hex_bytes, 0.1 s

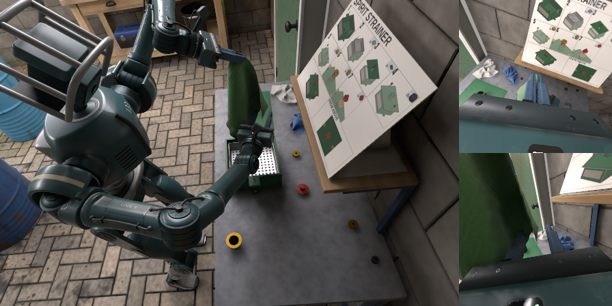R 26 655 693, 31 -4 95, 95 -1 -31, 40. L -31 436 704, 85 49 17, 20 0 -98, 2. Base. Camera 928, -10 77 63, 99 13 0

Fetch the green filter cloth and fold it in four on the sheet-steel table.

800800800800800800A3B800800800800800800FFF800800800
